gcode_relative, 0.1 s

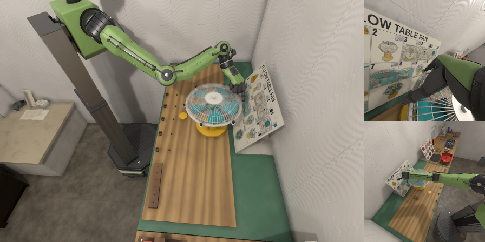R 447 -647 208, -9 -12 -99, -11 -99 13, 69, tips 41 -8 122, 14 107 123, 6 44 74, -10 40 66. Base. Camera -168 -1028 887, 35 50 -79, 76 -64 -7

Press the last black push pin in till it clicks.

G91 G1 X1.1 Y0.4 Z-0.1 A0.0 B0.1 C0.4 S67.7
